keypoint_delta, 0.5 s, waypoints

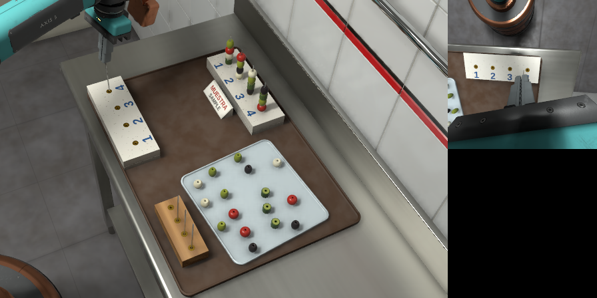R -225 963 1004, -15 98 -15, -68 1 74, 1. Camera 1132, 4 79 61, 100 -5 0

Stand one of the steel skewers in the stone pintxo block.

R495507510496500506502499499
